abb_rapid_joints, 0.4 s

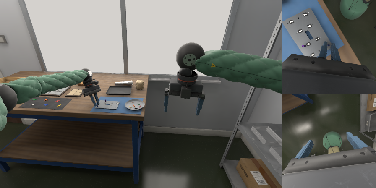R joints 96 37 -81 118 -81 99 -98, 640 -49 230, 0 0 -100, 0 -100 0, 110. L joints 89 46 -101 56 122 -94 -120, 911 475 28, -31 -40 -86, -78 62 0, 13. Torso joints 616. Camera 155 21 551, 86 17 -47, 19 -98 0
T_ROB_R: MoveAbsJ [95.6,36.5,-81.2,117.7,-80.8,98.6,-97.8], vmax, fine, tool0;
T_ROB_R: g_MoveTo 110.0;
T_ROB_L: MoveAbsJ [89.3,45.9,-101.0,56.4,122.3,-94.4,-119.9], vmax, fine, tool0;
T_ROB_L: g_MoveTo 13.2;
Set_torso [616.2];

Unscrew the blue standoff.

T_ROB_R: MoveAbsJ [95.7,36.4,-81.2,117.8,-80.7,98.6,-97.5], vmax, fine, tool0;
T_ROB_L: MoveAbsJ [90.3,40.4,-103.8,51.5,115.0,-104.4,-146.5], vmax, fine, tool0;
T_ROB_L: g_MoveTo 0.2;
